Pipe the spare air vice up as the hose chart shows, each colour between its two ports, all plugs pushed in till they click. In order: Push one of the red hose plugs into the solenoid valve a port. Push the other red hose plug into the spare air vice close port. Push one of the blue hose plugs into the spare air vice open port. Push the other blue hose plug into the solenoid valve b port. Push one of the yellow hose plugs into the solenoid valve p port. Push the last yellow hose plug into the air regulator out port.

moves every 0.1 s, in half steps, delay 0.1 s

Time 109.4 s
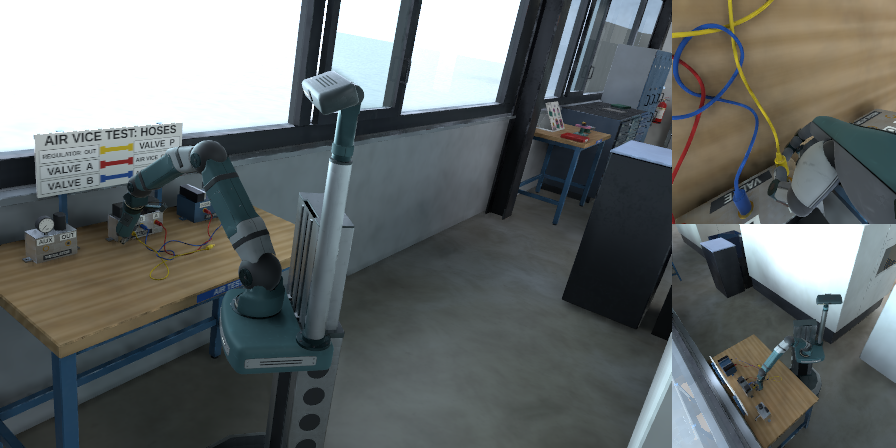C522 R350707687487561579459569440004t518533606i519558608m506545563e426610616

R494500504
R494500504
R495500502
hold
hold
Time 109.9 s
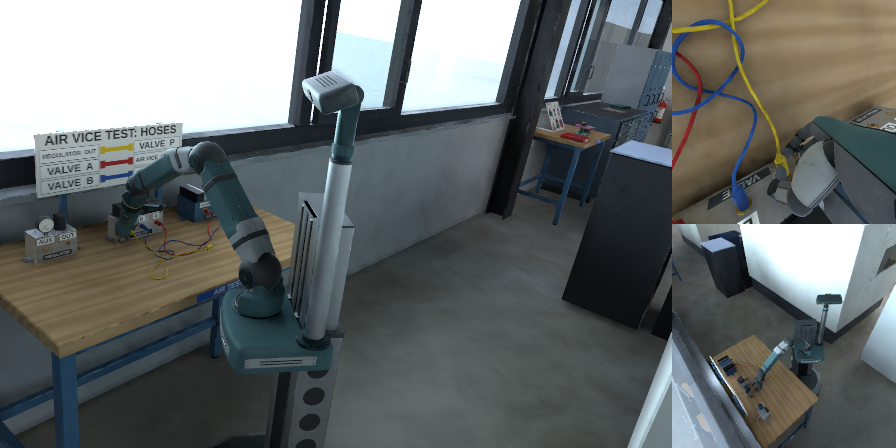C522 R349707688487561579459569440004t518533606i519558608m506545563e425611617

R497500501
R497498503t501515492i502485492
R496498505500502500500t501518489i503483489
R495498507499504502500t502521487i504480487
R493498508t502523485i504478485
R490496509t502524484i505478484
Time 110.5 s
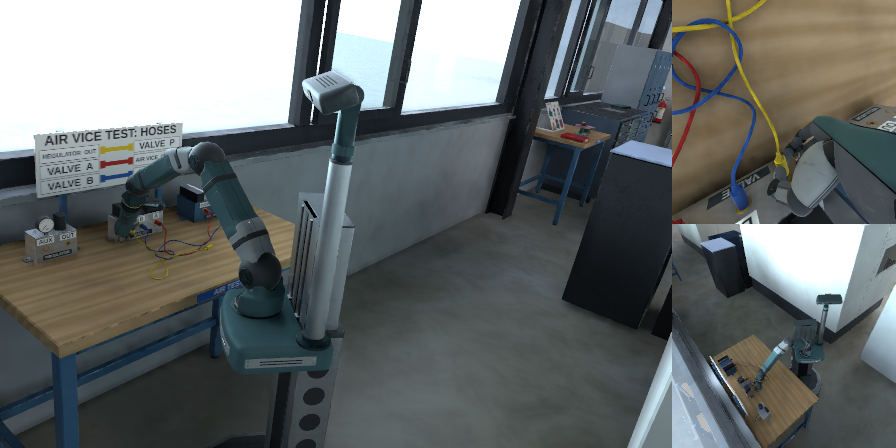C522 R348707688488561578458569440004t518533607i518558608m506545563e425612617

R490496511m500500499
R490496511
R487496514
R485496518
R485496518
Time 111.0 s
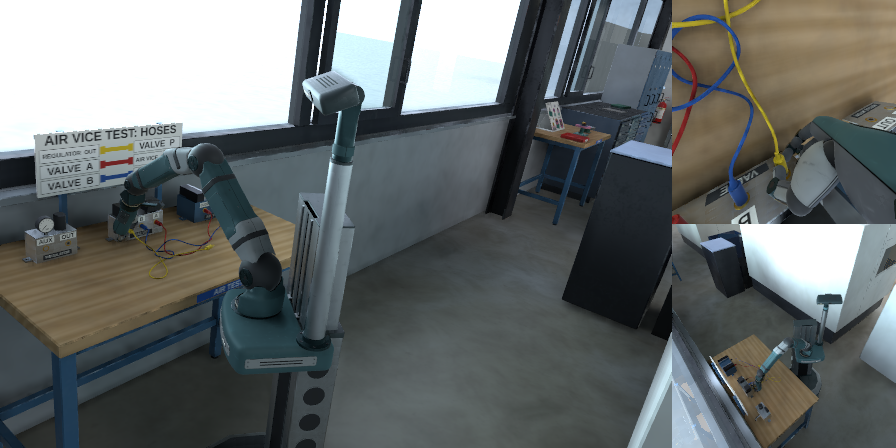C522 R347706689488561578458569440003t520533607i519558608m506545563e424613618

R485496518
hold
hold
hold
hold
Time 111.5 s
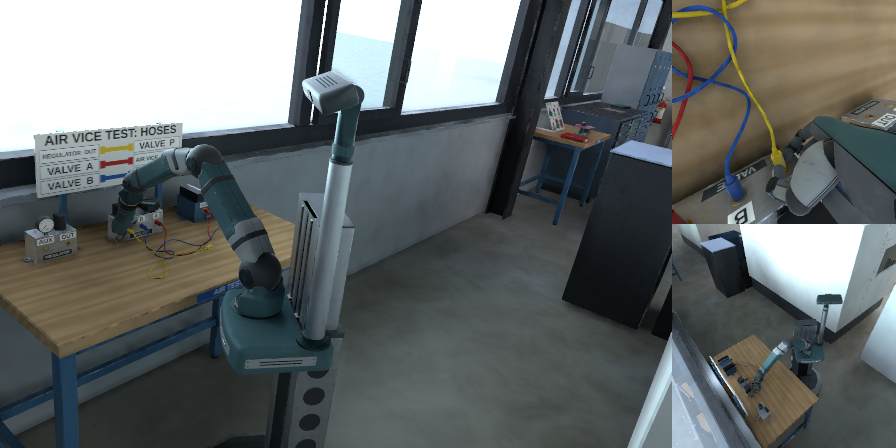C522 R345706690488561578458569440003t521534607i519558608m506545562e423614618

R496498505
R500500500500500500500
R501500498
hold
hold
R501500498t500513493i502487493
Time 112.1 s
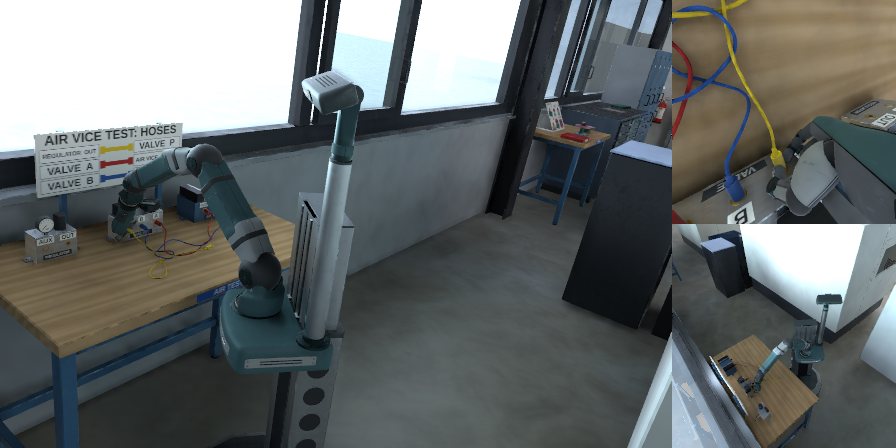C522 R345706690488561578458568440003t520534607i518558608m506545562e423614618

R499500497t501500500i500499500
Rt500498500i500502500
Rt500496500i500505500
Rt499494501i500507500m500499503
Rt498497500i499505500m500499507
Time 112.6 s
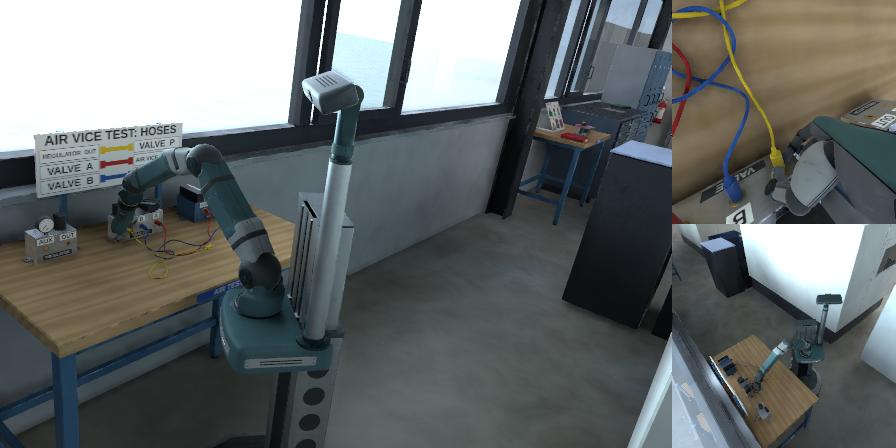C522 R345706690488561578458568440008t520531607i518561608m506545563e423614618

R504502499t498500499i500502499m500498507
R508502501500502500500m500499507
R511500498497506501500m500500505
R514500496497506501500t499500500
R511502498497504501500t499500500i499500500m500501502
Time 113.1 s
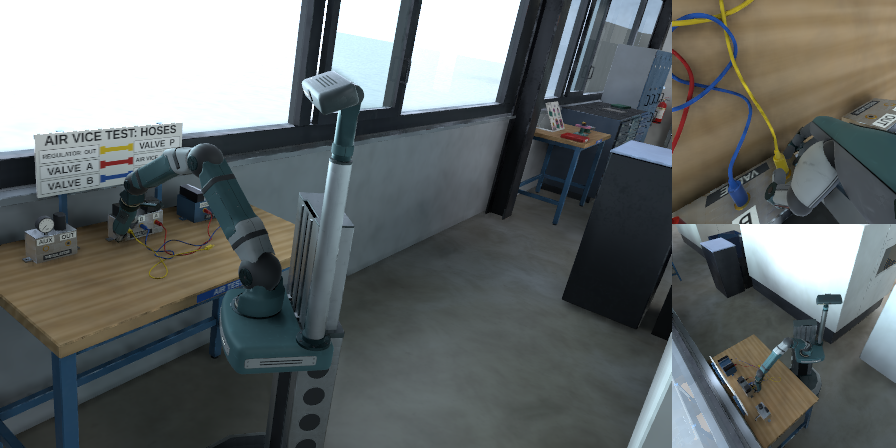C522 R347706689490562578456568441009t518529606i518564607m506543573e424613618

R508502496498504499500
R505502498
hold
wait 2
R498500499t500505500i501495500
R498500499501500503500
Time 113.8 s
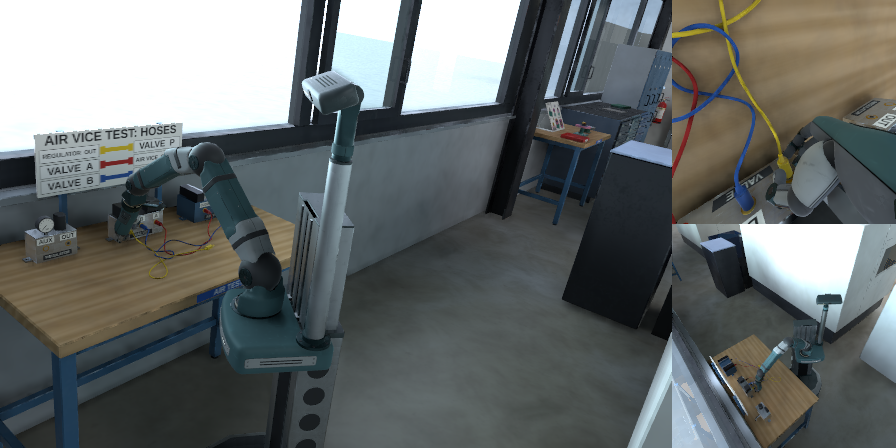C522 R349707689492563578455567441010t518529606i518565608m507544574e425612618

Ri500495500
Rt500501500i500495500
Rt501505496i501493496m500500499
Rt502514491i503485490m500500497
Rt503522486i505480485
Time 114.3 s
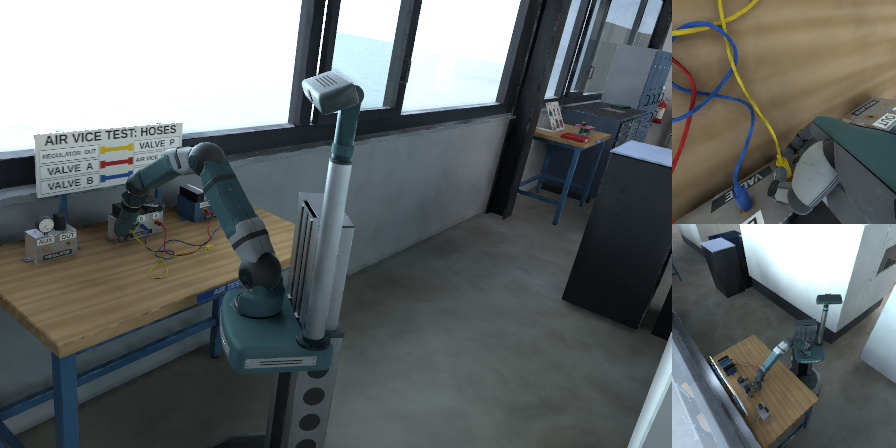C522 R349707689491562578454567441003t518533606i518559608m507544574e425612617

Rm500500497
R499498502t502520489i503481487m500500497
R496496505t502516492i503484491m500500497
R493496508t501513493i502486492m500500497
R490494509t502515491i503484491m500500497
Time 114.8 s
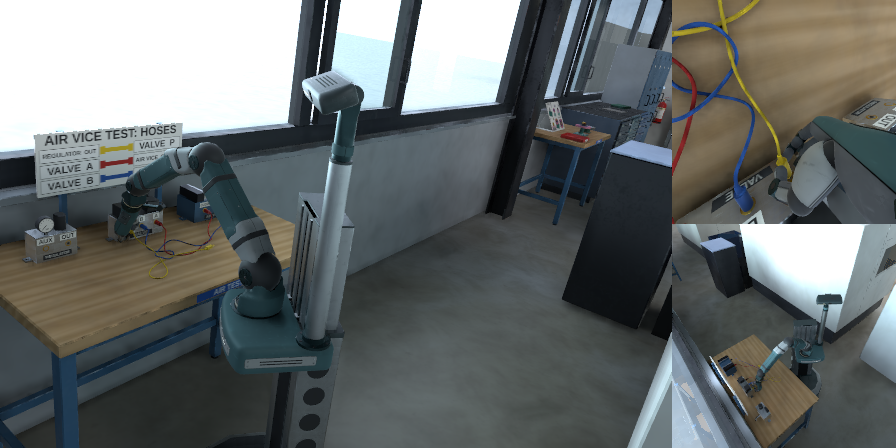C522 R349707689491562578455567441003t518534606i518559608m507544569e425612618

R490496511t501517490i501483489m500500497
R490498511500500500500t501519489i497482488m500500497
R485496514t502521487i502478484m500500497
R484494516t502521487i505477483m500501498
R486494516i504477483
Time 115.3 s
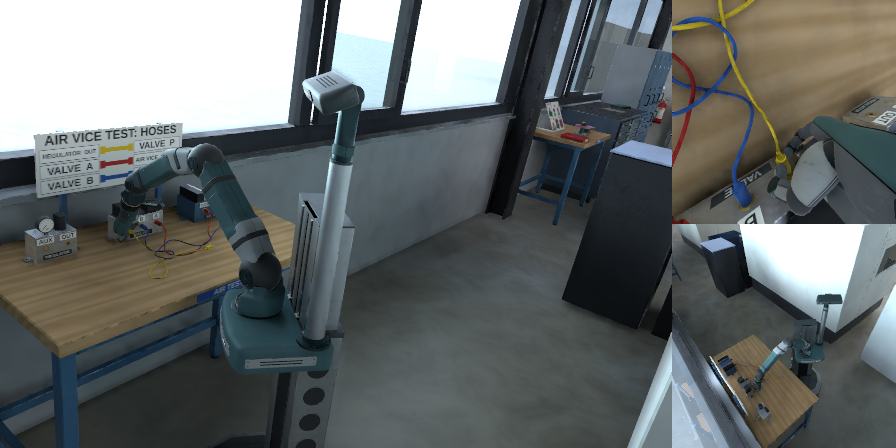C522 R348707690492562578455567441002t520535605i519560609m507544564e424614618

Rm500501499
R492494510
hold
R493494508
R497496503
R500500500500500500500
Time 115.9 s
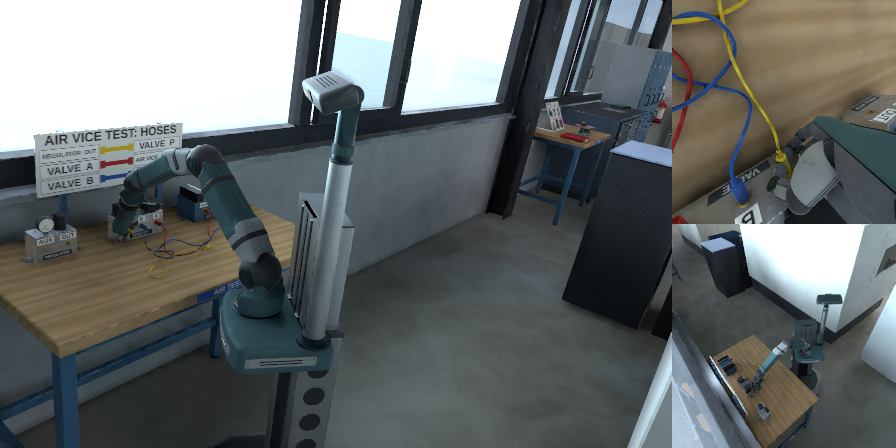C522 R347707690491562578455567441002t520535605i519560609m507545562e423614619

R503500499
R503500497
R505500498
hold
R503500497
hold
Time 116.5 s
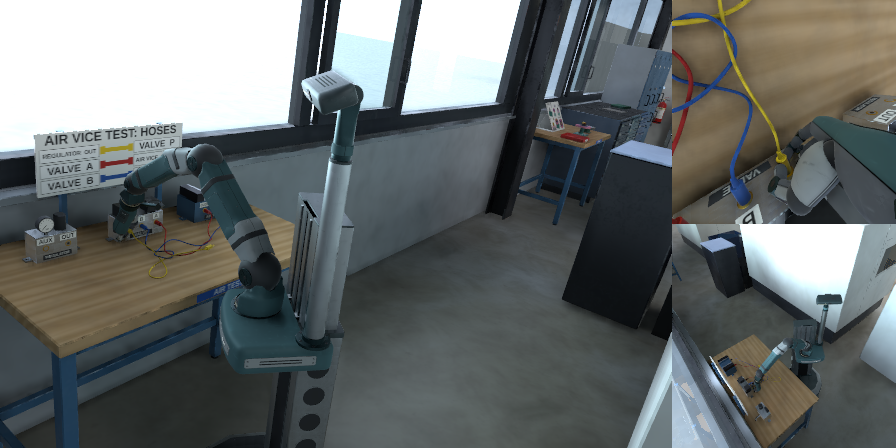C522 R347707690491562578455567441002t519535606i518560609m507545562e423614619

Rt501517490i503481488
Rt500506497i501493497
Rt500499500i500501500
Rt500497500i499503500
Rt500495500i499505499
R500500500t499491501i499509499m500499505
Ri499506499m500498507
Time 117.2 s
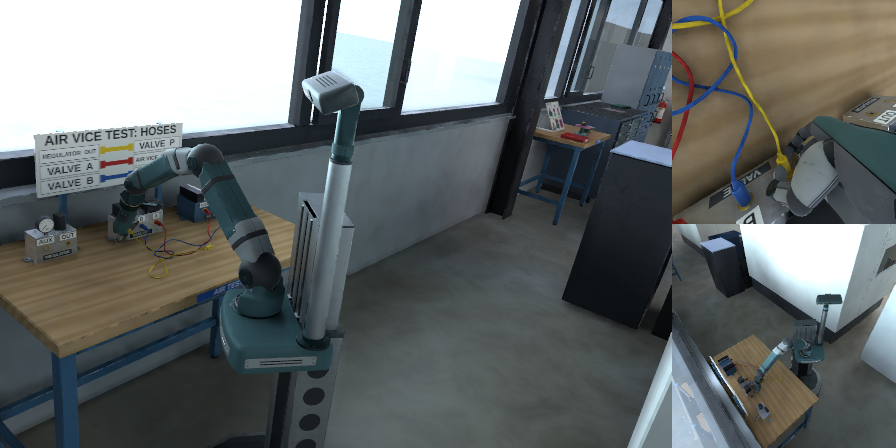C522 R347707690491562578455567441009t519531606i518564609m507545563e424614618

Rt499497500i500503499m500499508
Rt499500500i500499500m500500506
Ri500499500m500500505
hold
R499496497
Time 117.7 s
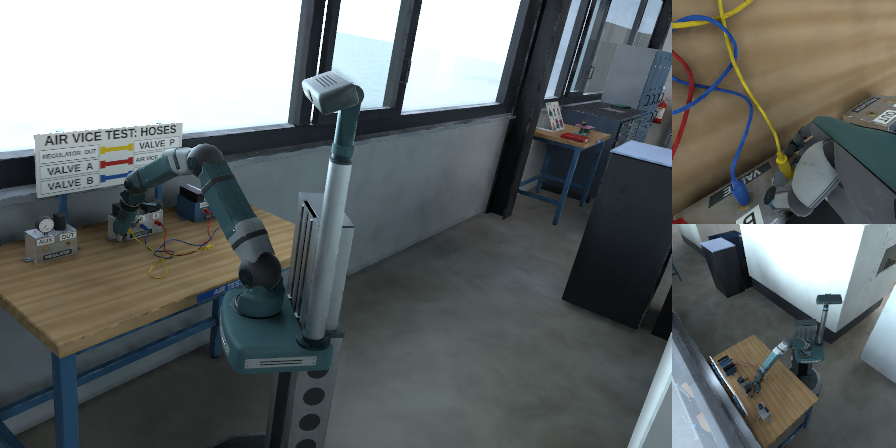C522 R347707690491562578455567441015t517526606i517568608m507543573e424614618

R498490495
R500478487500498500500
R505468480
R515466482499504504500
R525470488499512508500
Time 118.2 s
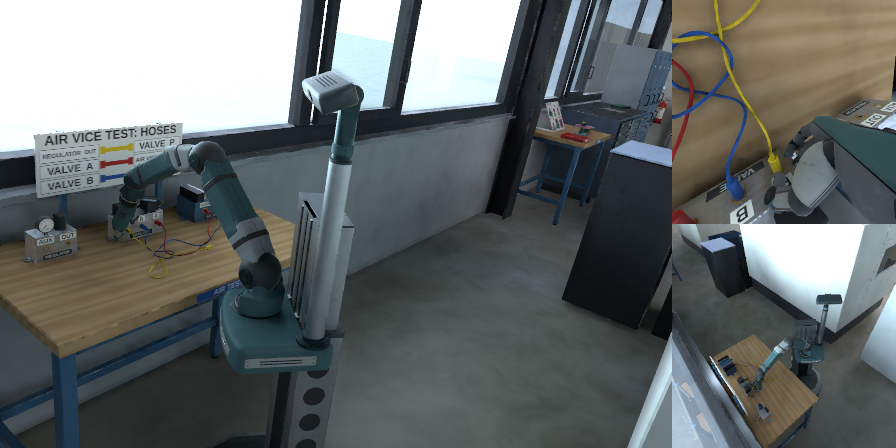C522 R348701687491562578455567441015t517526607i517568608m507543574e425611616

R541476497498522512500
R551482505497528514500
R556488509497532516500
R558490510496532518500
R559488512496532518500
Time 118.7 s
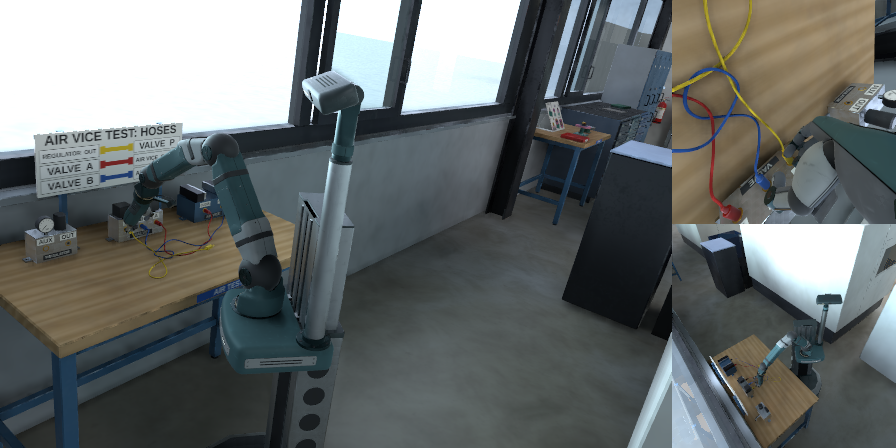C522 R361696687501564577434558453015t517526607i517568608m507543574e434603612

R559488512496532518500
R557488511496532518500
R558490510494532517500
R560494510496532518500
R559500512496532518500
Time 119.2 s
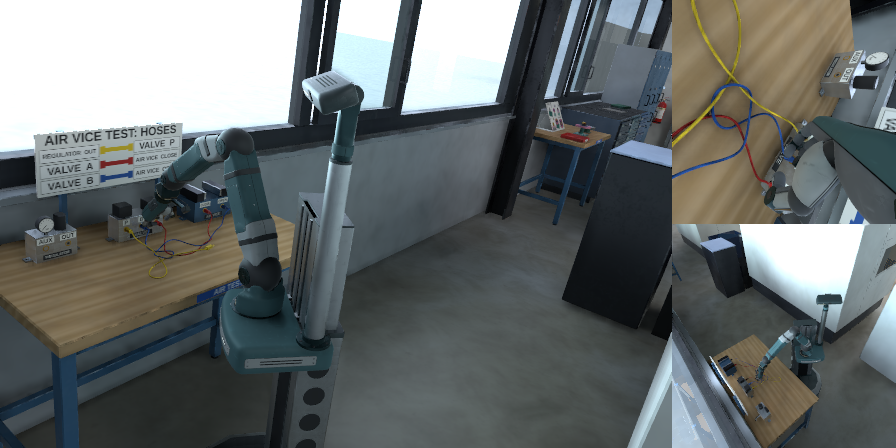C522 R377694689513568572414544474015t517526607i517568608m507543574e444597608

R559508514496530518500
R559516514498530518500
R559520512498532518500
R557522511497532520500
R557522511497530520500
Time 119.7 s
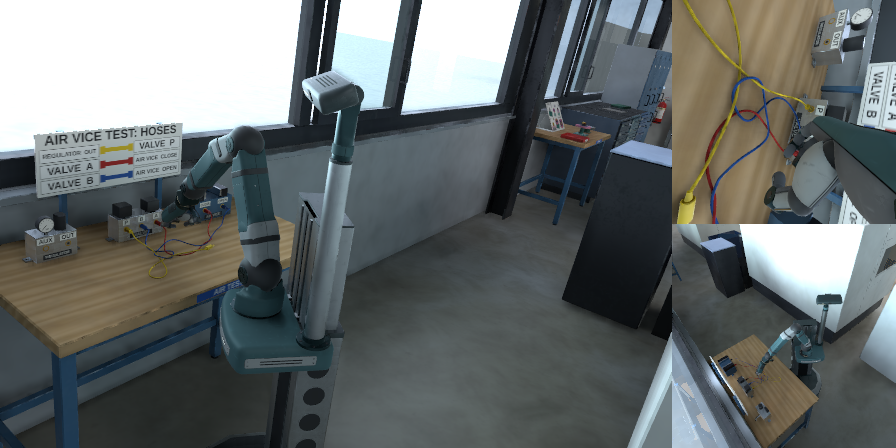C522 R393697692521573565404527501015t517526607i517568608m507543574e451594606

R559522512498530518500
R559522512498530518500
R557522511499530521500
R556522511500528519500
R552520509499526516500
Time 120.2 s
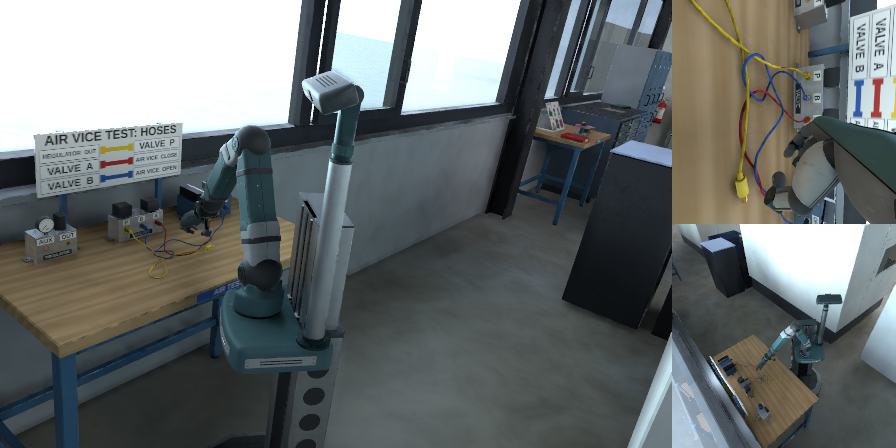C522 R408704694524578557405508529015t517526607i517568608m507543574e455594607

R542516508500520513500
R528510505501514509500
R514504503
hold
R502500501500500500500
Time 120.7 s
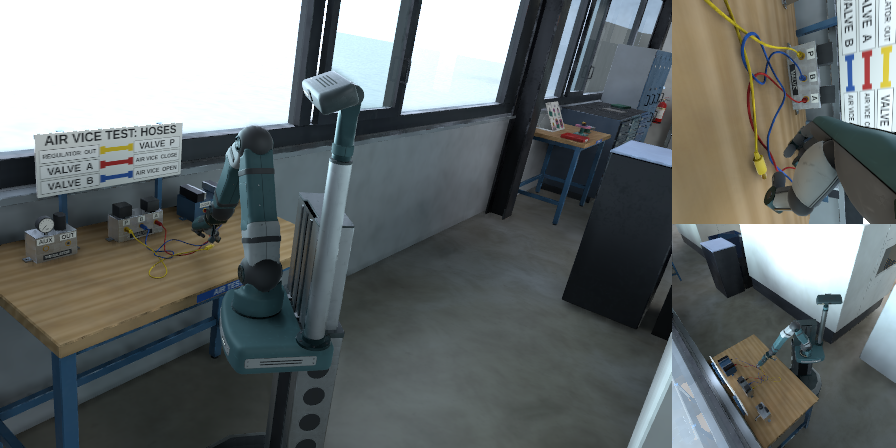C522 R415707696524581554409499541015t517526607i517568608m507543574e457594609

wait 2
R503508499
R503516497
R505526498498500499500
R508534496
R505530498
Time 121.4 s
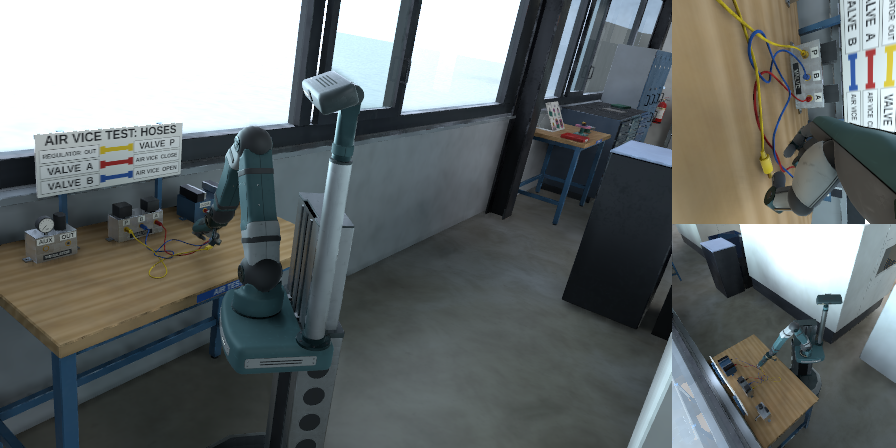C522 R416710695524581553409500541015t517526607i517568608m507543574e456595611

R503518499500500500500
R503512497
R506510496
R508510496500502500500
R507512498
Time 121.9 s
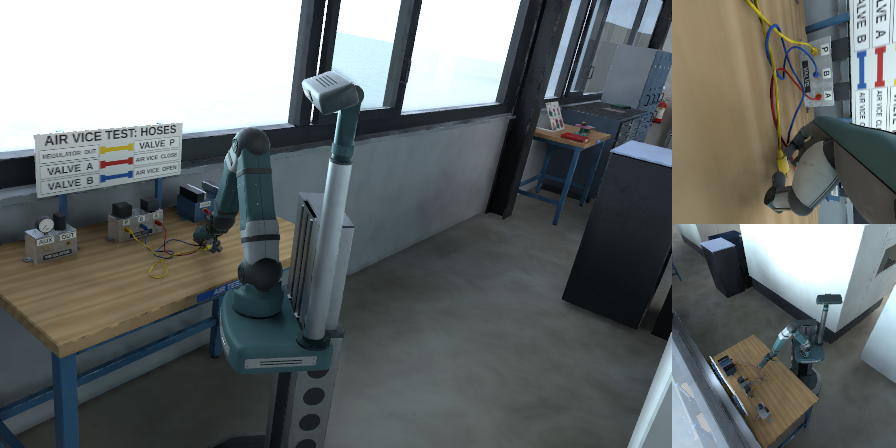C522 R418715694525581553409500542015t517526607i517568608m507543574e454597615

hold
hold
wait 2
Rt500503500i500496500
R502504501t501505500i501495500
Ri501495500
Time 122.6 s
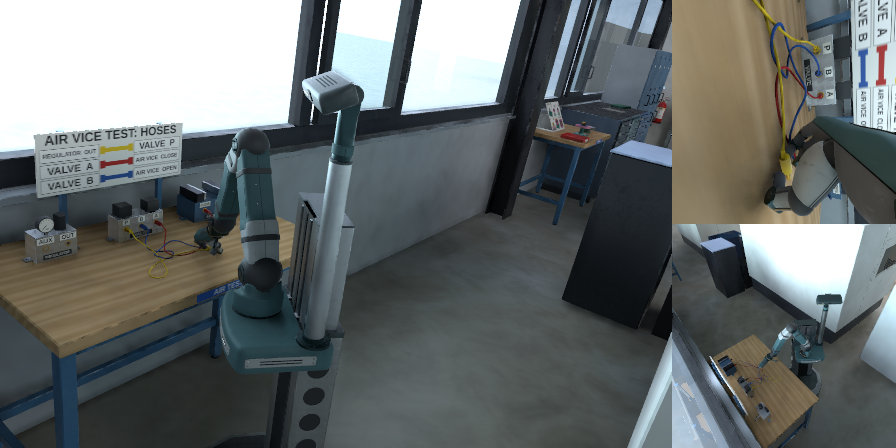C522 R418717694525581553409500542014t517527607i517567608m507543574e454597615

Ri501495500
Ri500495500
Rt500502500i500495500
Rt500502500i500495500
Rt500503500i500498500
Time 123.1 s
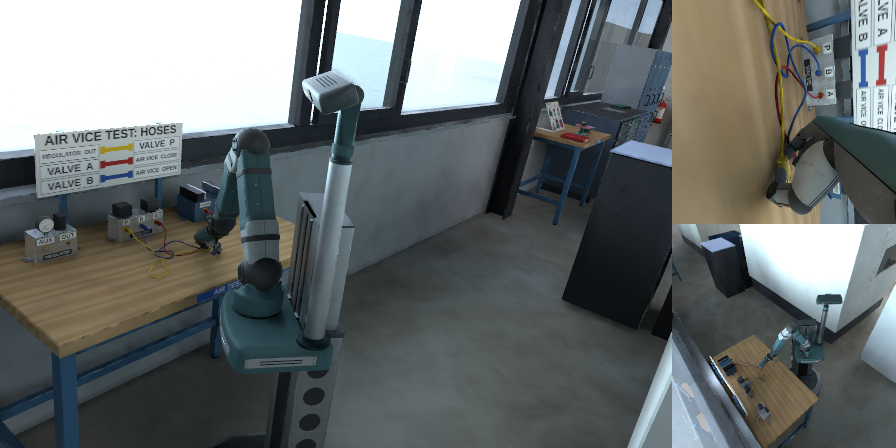C522 R418717694525581553409500542006t518531606i518560608m507543574e454597615

Rt500501499i500498499
Rt501505497i501495497m500500497
R500504500t501507496i501492496
Rm500500497
Rt501508497i501491497m500500497
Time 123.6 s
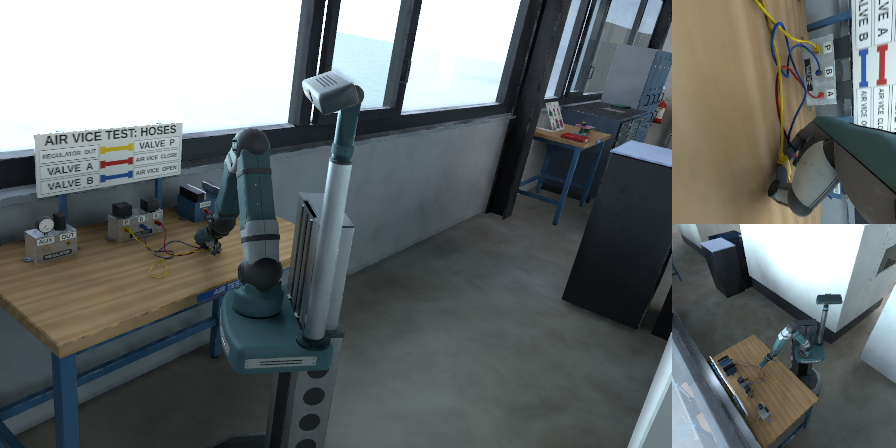C522 R418717694525581553409500542003t517533606i518559607m507543572e454597616

Rm500500497
R500500500m500500497
R502494501
R500482500i502491496m500500497
R495464496501498498500t501506497i501494497m500500497
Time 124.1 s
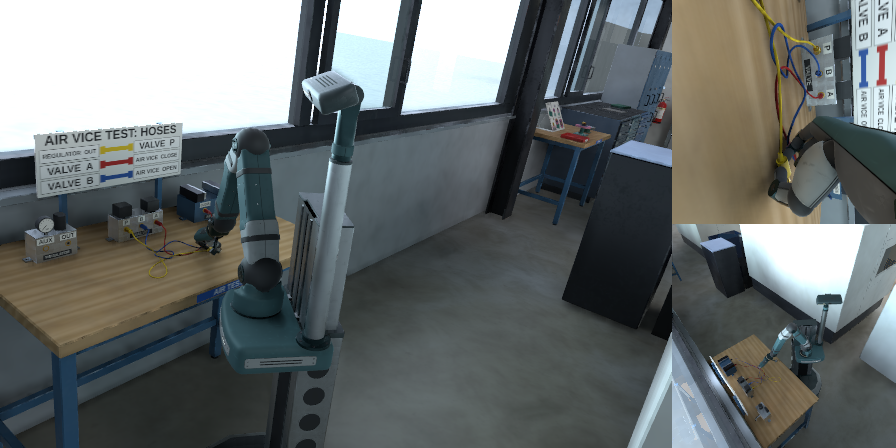C522 R418716694525581553409500542003t517533607i518558608m507544568e454597615

R485452488501494496500t501503498i501497498m500500497
R468454476498484493500m500501498
R449462463498476489500m500501498
R435470454499470485500t500504498i500496498
R428472450499468485500i500495498
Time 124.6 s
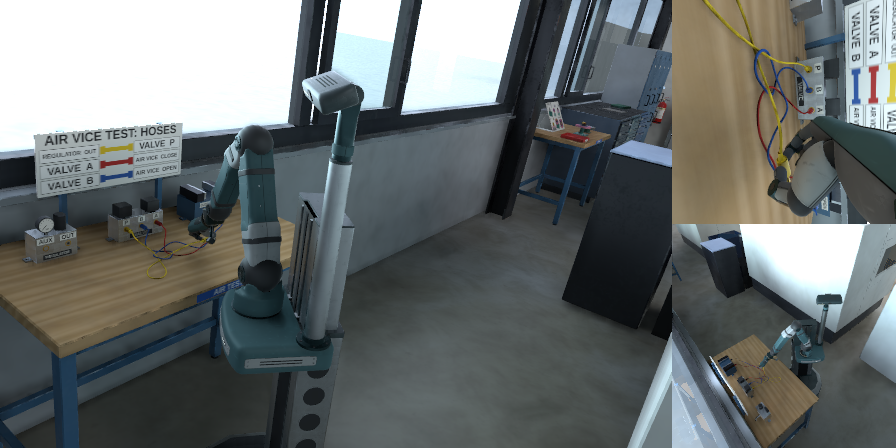C522 R412706689524580555405506532004t518533606i519559608m507544564e457593605

R425474447499466485500t500505497i501494497
R426476445499466485500t500506497i501493497
R425476447501466485500t501507496i502492496
R424476444501464485500t501508496i502491496
R424476444501464485500
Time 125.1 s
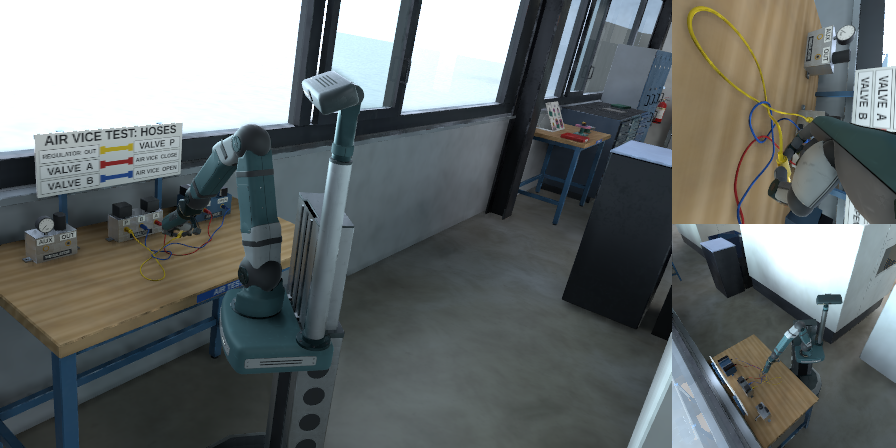C522 R393698676517577562402520501003t518533606i518559608m507545563e456591598

R424478444501466485500
R424484444501466485500
R423492442501464485500
R423502442503464486500
R423508442503466486500
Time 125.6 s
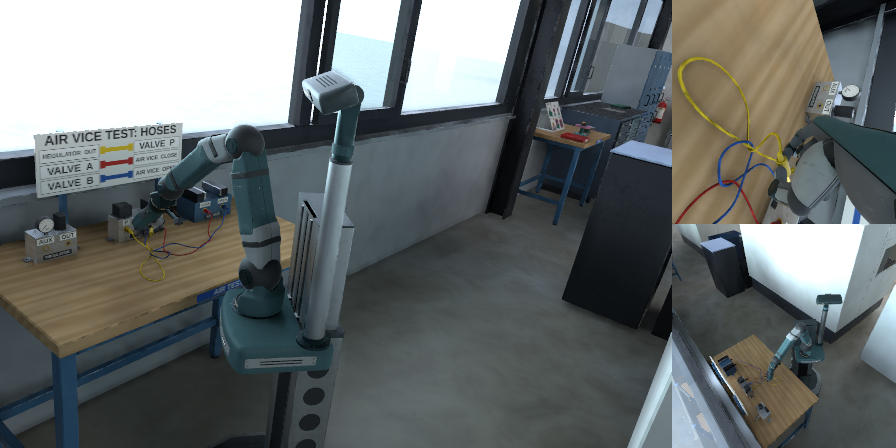C522 R373693662506574567411535470003t518533607i519558608m507545563e452591595

R423512442503466486500
R422514439505464487500
R422514439505464487500
R422512439505466487500
R422512439505466487500
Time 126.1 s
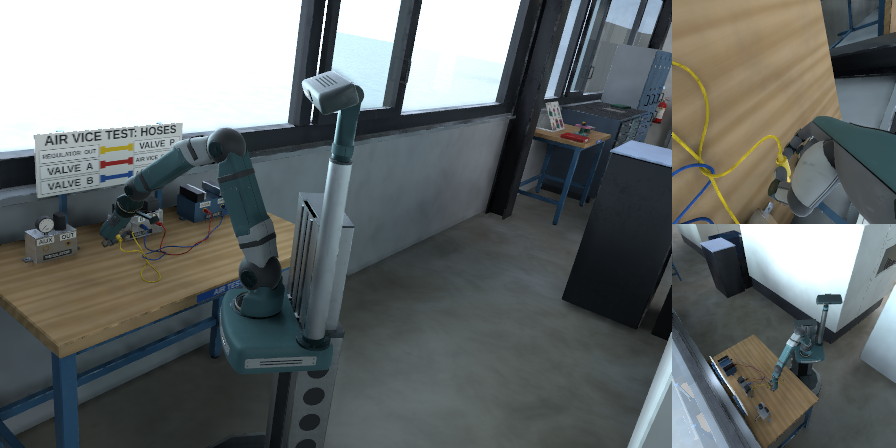C522 R352696647493571570431547445003t518533607i519558608m507545563e439596596

R423514442505466487500
R428522452503472491500
R438532464503480492500
R455540484501488496500
R468544502
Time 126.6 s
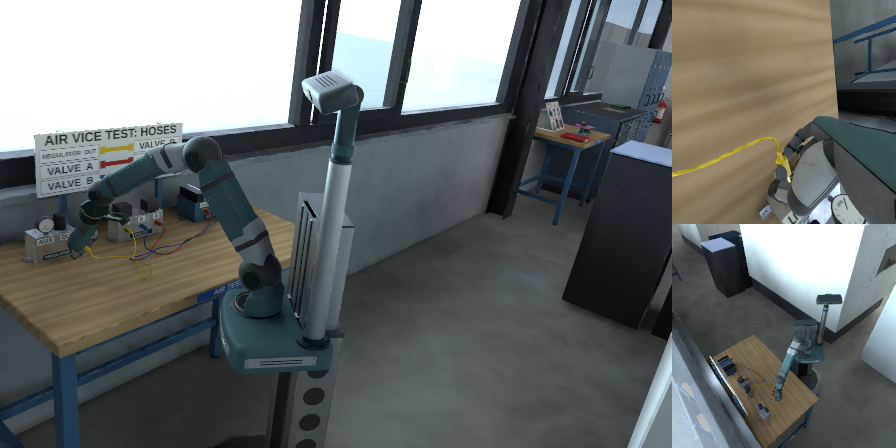C522 R332702634482570569454556431003t518533607i519558608m507545563e424604596

R479538505
R488526504
R495510502t501507496i500493496
Rt501504498i500496498
Rt501503498
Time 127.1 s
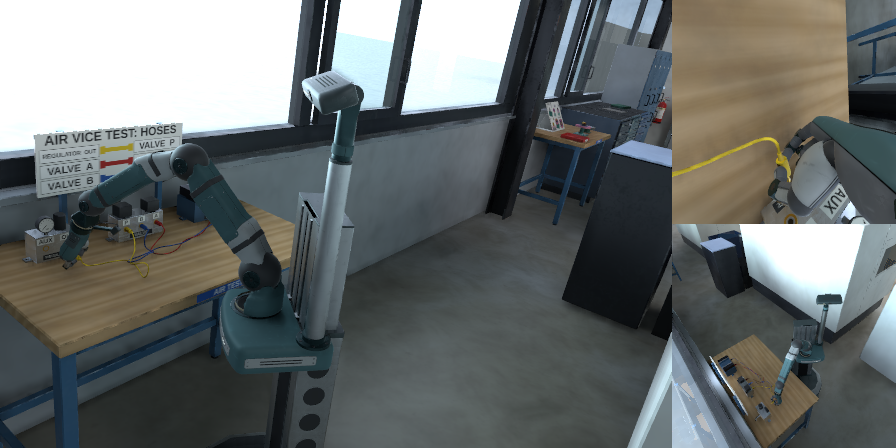C522 R326710635481570569456557430003t518533607i519558608m507545563e418609598

hold
hold
hold
R500500500500500500500
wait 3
R497498508
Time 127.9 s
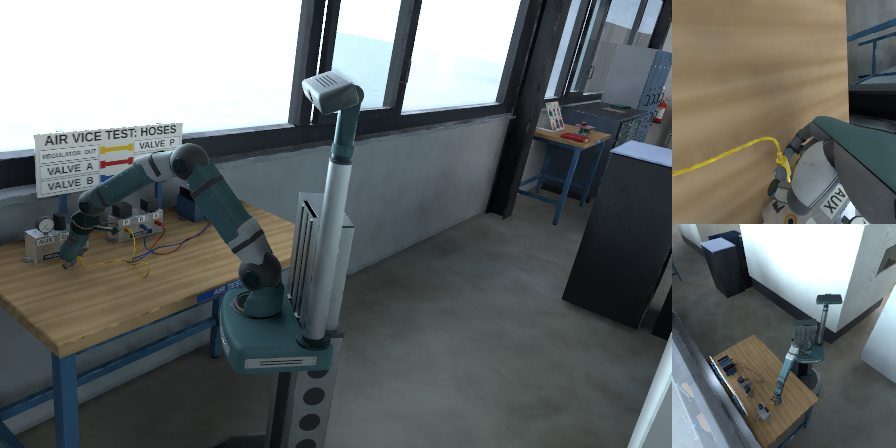C522 R326710635481570569456557430003t518533606i519558608m507545563e418609598

R492496516499502497500
R485492526499502496500
R477488536500502494500
R477490536500502494500
R478492533499502496500t501504497i501495497
